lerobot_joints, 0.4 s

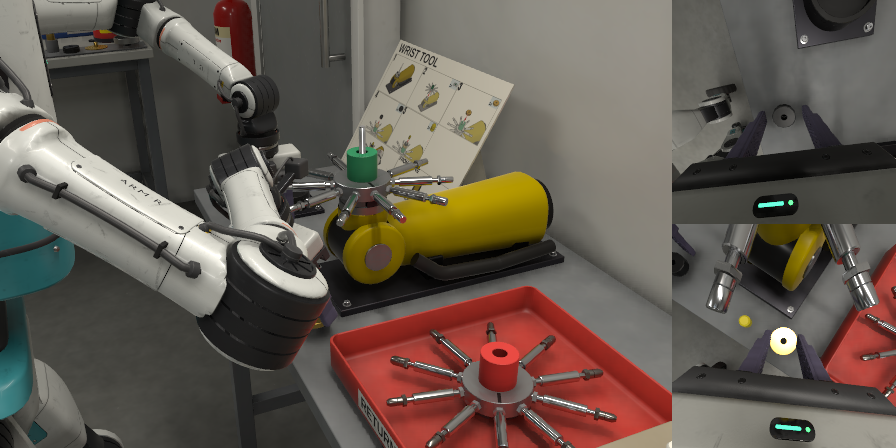R joints 54 40 -83 120 -142 77 58, 429 -91 36, 38 16 -91, 39 -92 0, 47. L joints 84 35 -110 97 -98 67 150, 450 166 17, 0 0 -100, 100 -6 0, 66. Torso joints 363. Camera 117 -881 581, 37 82 -44, 91 -42 -3
{"right_j1.pos": 54.4, "right_j2.pos": 39.6, "right_j3.pos": -82.6, "right_j4.pos": 120.1, "right_j5.pos": -141.9, "right_j6.pos": 76.6, "right_j7.pos": 58.2, "right_grip.pos": 37, "left_j1.pos": 84.2, "left_j2.pos": 35.5, "left_j3.pos": -110.1, "left_j4.pos": 97.1, "left_j5.pos": -98.0, "left_j6.pos": 67.3, "left_j7.pos": 150.3, "left_grip.pos": 52, "t1.pos": 362.9}

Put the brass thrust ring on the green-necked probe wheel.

{"right_j1.pos": 60.4, "right_j2.pos": 48.7, "right_j3.pos": -76.4, "right_j4.pos": 129.6, "right_j5.pos": -130.5, "right_j6.pos": 80.9, "right_j7.pos": 55.3, "right_grip.pos": 29, "left_j1.pos": 84.1, "left_j2.pos": 35.4, "left_j3.pos": -110.1, "left_j4.pos": 97.0, "left_j5.pos": -98.1, "left_j6.pos": 67.3, "left_j7.pos": 150.3, "left_grip.pos": 52, "t1.pos": 363.2}
